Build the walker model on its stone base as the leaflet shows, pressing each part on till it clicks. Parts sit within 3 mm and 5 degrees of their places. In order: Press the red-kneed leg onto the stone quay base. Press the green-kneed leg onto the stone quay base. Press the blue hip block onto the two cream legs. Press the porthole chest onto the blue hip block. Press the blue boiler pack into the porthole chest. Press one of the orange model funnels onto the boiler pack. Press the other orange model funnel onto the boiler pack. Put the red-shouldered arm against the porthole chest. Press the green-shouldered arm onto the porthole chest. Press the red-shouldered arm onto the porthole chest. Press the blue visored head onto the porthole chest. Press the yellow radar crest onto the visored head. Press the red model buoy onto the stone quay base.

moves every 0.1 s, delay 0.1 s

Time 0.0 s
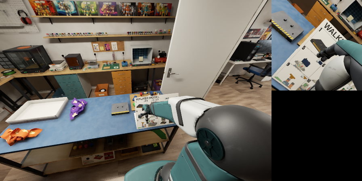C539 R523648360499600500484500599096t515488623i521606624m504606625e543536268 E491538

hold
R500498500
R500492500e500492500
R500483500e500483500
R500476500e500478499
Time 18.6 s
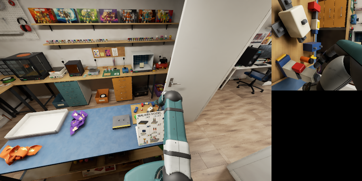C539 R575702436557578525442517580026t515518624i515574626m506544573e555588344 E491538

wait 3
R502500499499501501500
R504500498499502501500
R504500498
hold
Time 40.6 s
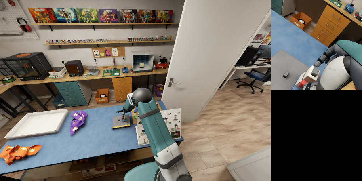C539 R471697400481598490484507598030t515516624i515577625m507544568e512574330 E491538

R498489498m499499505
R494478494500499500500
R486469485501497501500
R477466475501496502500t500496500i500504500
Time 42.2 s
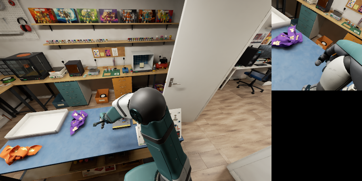C539 R436660348467594487458498591034t515513624i515581625m506543574e513546292 E491538

R484482443498493506500
R486482442498493507500
R489483441498493507500
R492483441497493507500
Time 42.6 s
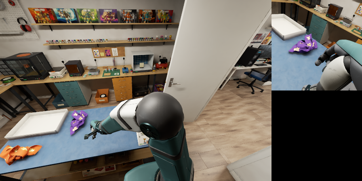C539 R430652325461590482450496586034t515513624i515581625m506543574e518541281 E491538

R495484442496493508500
R498485445496494508500
R500488452495496509500
R501491461495497508500
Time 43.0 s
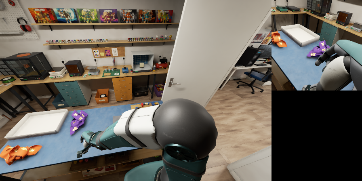C539 R428645302453585474443493582034t515513624i515581625m506543574e526538273 E491538

R501495476496498505500
hold
R499500497499500501500
hold
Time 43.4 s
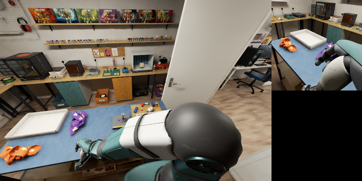C539 R429642292448579469441493581034t515513624i515581625m506543574e530537270 E491538

hold
hold
B500500497
B500500493
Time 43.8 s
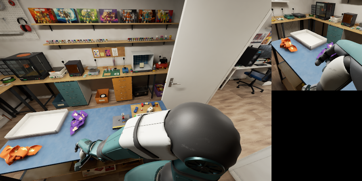C539 R428642292447579469441493581034t515513624i515581625m506543574e529537270 E491538

B500500487
B500500481
B500500476
B500500471
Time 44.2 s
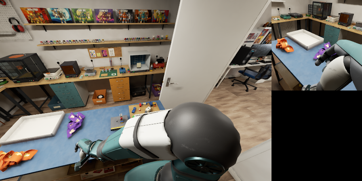C539 R428642292447579469441493581034t515513624i515581625m506543574e529537270 E491538

B500500466
R501499501 B500500460
B500500456
B500500451
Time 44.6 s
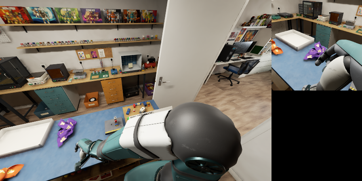C539 R429642292447579469441493581034t515513624i515581625m506543574e529537270 E491538

B500500447
B500500442
R500500501 B500500438
B500500434
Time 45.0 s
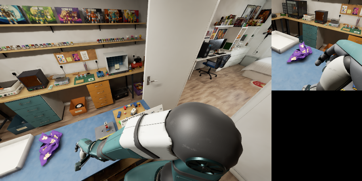C539 R429642292447579469441493581034t515513624i515581625m506543574e529537270 E491538

B500500431
B500500428
B500500424
B500500421
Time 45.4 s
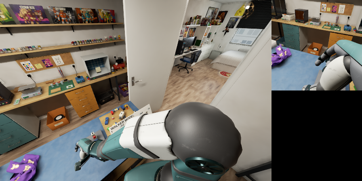C539 R429642292447579469441493581034t515513624i515581625m506543574e529537270 E491538

B500500419
B500500416
B500500414
R501500501 B500500413
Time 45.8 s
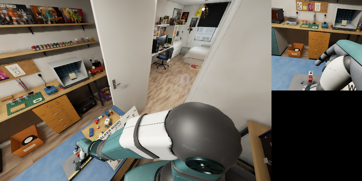C539 R429642292447579469441493581034t515513624i515581625m506543574e529537270 E491538

B500500412
R500500501500500500500 B500500410
B500500410
B500500409
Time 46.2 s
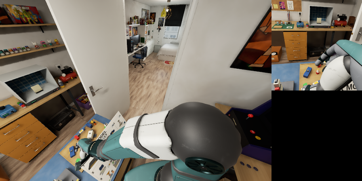C539 R428642292447579469441493581034t515513624i515581625m506543574e529537270 E491538

R501500500 B500500409
B500500409
B500500411
B500500412
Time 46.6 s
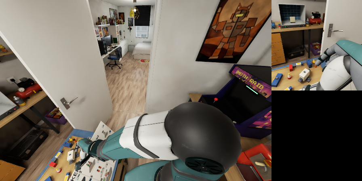C539 R429642292447579469441493581034t515513624i515581625m506543574e529537270 E491538

B500500413
B500500414
B500500417
B500500420
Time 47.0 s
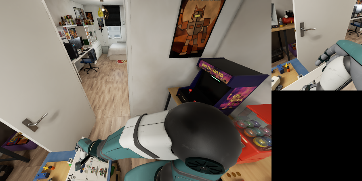C539 R429642292447579469441493581034t515513624i515581625m506543574e529537270 E491538

B500500422
B500500424
B500500427
B500500431
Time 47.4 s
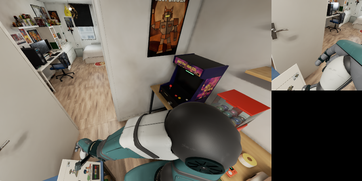C539 R429642292447579469441493581034t515513624i515581625m506543574e529537270 E491538

B500500435
R500500500 B500500439
B500500443
B500500448
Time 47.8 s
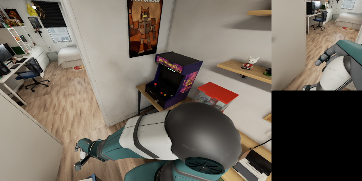C539 R429642292447579469441493581034t515513624i515581625m506543574e529537270 E491538

B500500453
B500500457
R500500499 B500500462
B500500467
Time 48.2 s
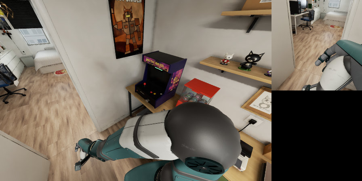C539 R429642292447579469441493581034t515513624i515581625m506543574e529537270 E491538

B500500472
B500500477
B500500483
B500500488
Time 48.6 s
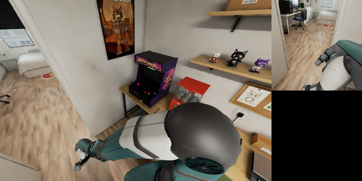C539 R428642292447579469441493581034t515513624i515581625m506543574e529537270 E491538

B500500494
hold
hold
E502500
E514503
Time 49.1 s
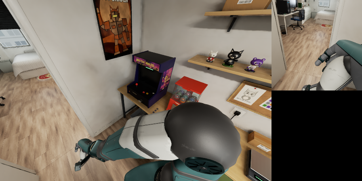C539 R428642292447579469441493581034t515513624i515581625m506543574e529537270 E491538

E538508
E569514
E601520
E629525
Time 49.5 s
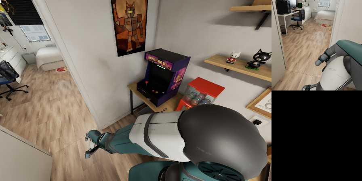C541 R440642304443579478456493589034t515513624i515581625m506543574e536537266 E501540

E650529
E661532
E664532
E657531
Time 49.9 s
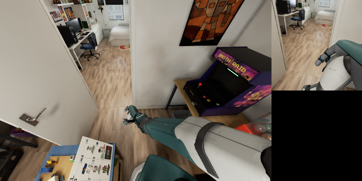C548 R495639329441579516516493598034t515513624i515581625m506543574e551534242 E537547

E641528
E617523
E585517
E551510
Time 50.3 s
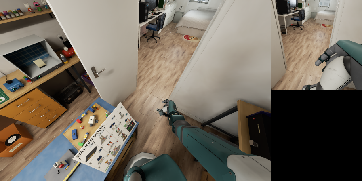C554 R551637320459579546568493573034t515513624i515581625m506543574e549532216 E570554

hold
hold
hold
hold
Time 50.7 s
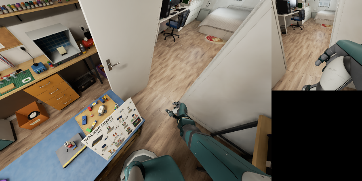C556 R561637313465579550576493564034t515513624i515581625m506543574e547532211 E577555

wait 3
B503500503
B509500511
B517500520
B524501529
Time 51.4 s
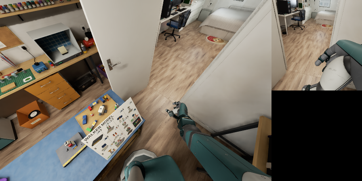C556 R562637313465579550576493564034t515513624i515581625m506543574e547532211 E577555

B530501536
R499500500 B537501543
B543502550
B548503559
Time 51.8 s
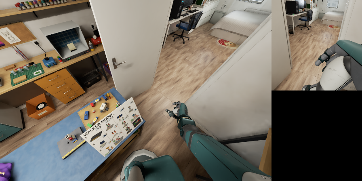C556 R561637313465579550576493564034t515513624i515581625m506543574e547532211 E577555

R500500501 B553503564
B558504567
R500500501500500500500 B562504573
B565505577
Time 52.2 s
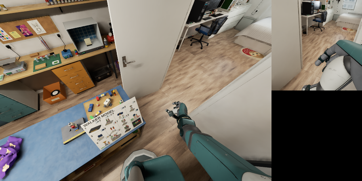C556 R561637313465579550576493564034t515513624i515581625m506543574e547532211 E577555

B568505580
B570505583
B571506584
B573506586
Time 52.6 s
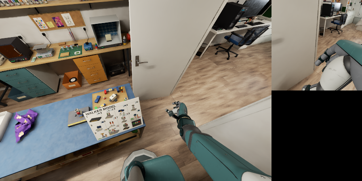C556 R561637314465579550576493564034t515513624i515581625m506543574e547532211 E577555

B573506585
B571506584
B570506583
B568506579
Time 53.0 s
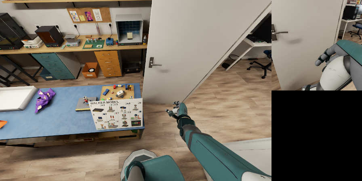C556 R561637314465579550576493564034t515513624i515581625m506543574e546532211 E577555

B566505577
B562505572
B558504568
B554504563
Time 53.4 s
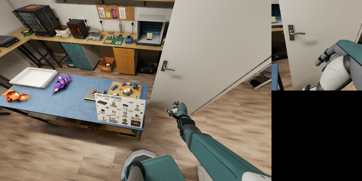C556 R561637314465579550576493564034t515513624i515581625m506543574e546532211 E577555

B548503556
B543503550
B537502543
R499500499 B531502535
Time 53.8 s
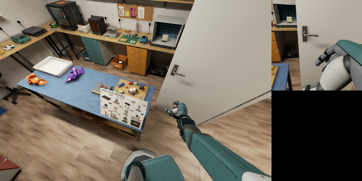C556 R561637314465579550576493564034t515513624i515581625m506543574e546532211 E577555

B524502526
B517501518
R500500500 B510501510
hold
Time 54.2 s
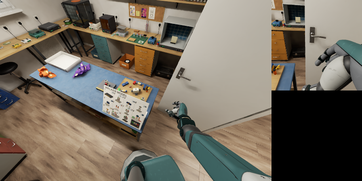C556 R561637313465579550576493564034t515513624i515581625m506543574e546532211 E577555

hold
hold
hold
hold
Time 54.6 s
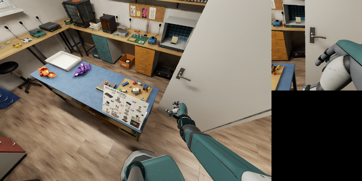C556 R561637313465579550576493564034t515513624i515581625m506543574e547532212 E577555

hold
hold
hold
hold
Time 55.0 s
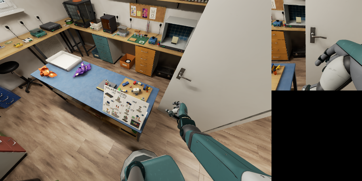C556 R561637313465579550576493564034t515513624i515581625m506543574e547532211 E577555

B501500501
B504500505
B510500512
B518500520
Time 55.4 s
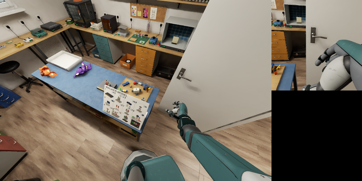C556 R561637313465579550576493564034t515513624i515581625m506543574e547532212 E577555

B525500525
B532501531
R500500500 B537501539
B543501547
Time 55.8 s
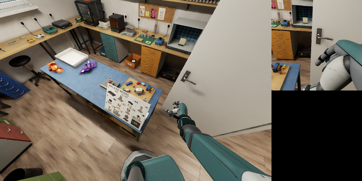C556 R561637313465579550576493564034t515513624i515581625m506543574e547532212 E577555

B549502554
R500500501 B554502562
B558503567
B562503573
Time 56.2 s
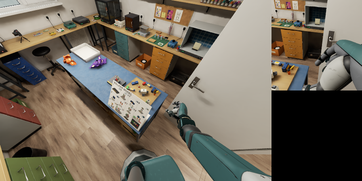C556 R561637314465579550576493564034t515513624i515581625m506543574e547532212 E577555

R499500500 B566504578
B568504582
B569505584
B570505586
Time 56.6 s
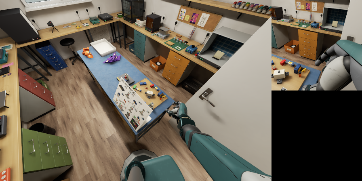C556 R561637314465579550576493564034t515513624i515581625m506543574e547532212 E577555

B572506587
B572506587
B571506585
B569505582
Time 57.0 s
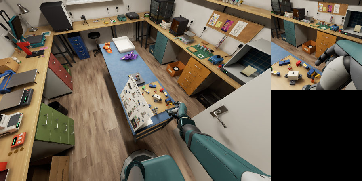C556 R561637314465579550576493564034t515513624i515581625m506543574e547532212 E577555

B567505580
B564505577
B561505573
B557504567
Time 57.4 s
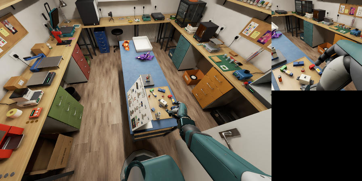C556 R561637314465579550576493564034t515513624i515581625m506543574e547532212 E577555

B552504561
B547503555
R499500500 B541503548
B535502540
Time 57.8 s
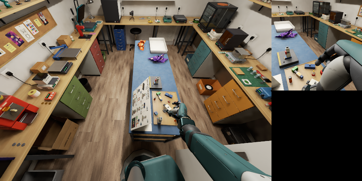C556 R561637314465579550576493564034t515513624i515581625m506543574e547532211 E577555

R500500500 B529502532
B523501523
B516501515
R500500499 B509501507
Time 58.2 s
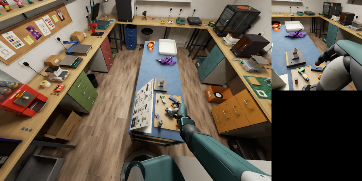C556 R561637314465579550576493564034t515513624i515581625m506543574e547532211 E577555

hold
hold
hold
hold
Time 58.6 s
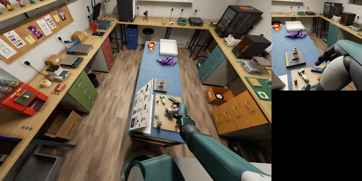C556 R561637313465579550576493564034t515513624i515581625m506543574e547532212 E577555

hold
hold
hold
hold
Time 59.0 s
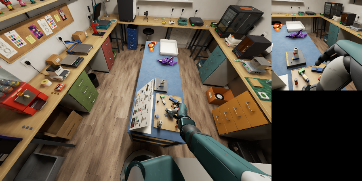C556 R561637313465579550576493564034t515513624i515581625m506543574e547532212 E577555

hold
R504504508497498498500 B500500500
R509509518493497496500
R515516528491496495500
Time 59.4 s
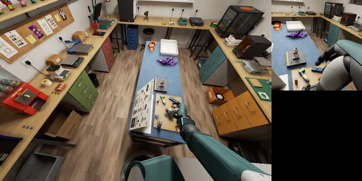C556 R562638315466580549576493565034t515513624i515581625m506543574e547532213 E577555

R520521534491496494500
R524525537492496495500
R527527539492497495500
R529529539493497496500
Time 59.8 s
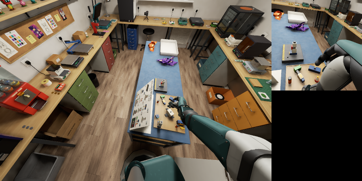C556 R569646327470588536571496570034t515513624i515581625m506543574e552537229 E577555

R530530539493497496500
R530531537493498496500
R531532536494498497500
R532533534494498497500
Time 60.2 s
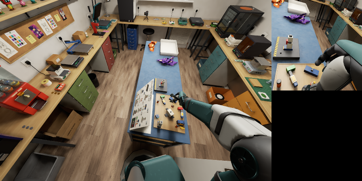C556 R581659343473593525568500573034t515513624i515581625m506543574e559549247 E577555

R532533533495498497500
R532534532495498497500
R531536531495498497500
R530539529495498498500
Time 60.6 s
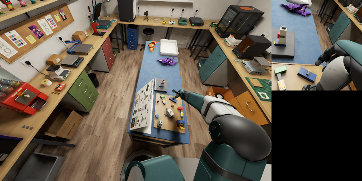C556 R593673357476596515566505575034t515513624i515581625m506543574e567565262 E577555

R529540526496498498500
R526539522497499498500
R521537517
R514533512500500499500
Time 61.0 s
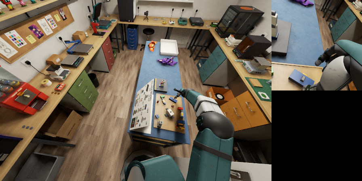C556 R604690368478597507564509577034t515513624i515581625m506543574e573587272 E577555

R508528507
R504516503
hold
hold
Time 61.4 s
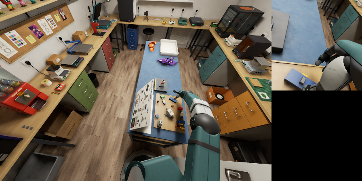C556 R608701372479597506564509577034t515513624i515581625m506543574e576600275 E577555

R500500499
R500502500
R499510500
R497520500
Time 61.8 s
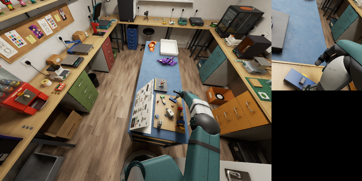C556 R608701372479597507564508577034t515513624i515581625m506543574e576600275 E577555

R496526501
R496527501
R497524500500500500500
R498518500
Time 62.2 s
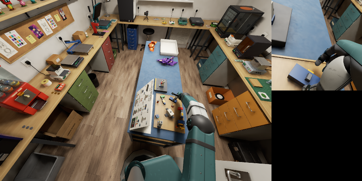C556 R607711372478597507563509577034t515513624i515581625m506543574e576608276 E577555

R499509501
R499503500
hold
hold
